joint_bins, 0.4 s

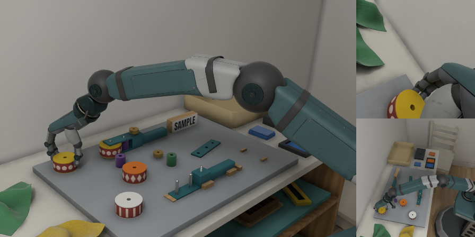R joints -37 53 53 37 0, 659 465 866, 0 0 -100, 80 60 0, 51, tips 15 14 124, 21 80 125, 4 80 126. Torso joints 480. Camera -310 691 1400, 80 -45 -40, -47 -88 4

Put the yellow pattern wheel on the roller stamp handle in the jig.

128 128 128 128 128 94 129 137 127 128 129 127 128 130 127 128
